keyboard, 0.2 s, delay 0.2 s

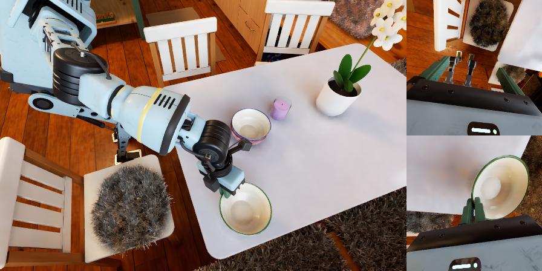R 60 563 191, 20 96 -18, 72 -27 -64, 5. L -173 335 901, 0 100 0, 32 0 -95, 110. Camera 1391, 0 83 56, 100 0 0

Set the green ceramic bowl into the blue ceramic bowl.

R> d7 r20 w37 x5
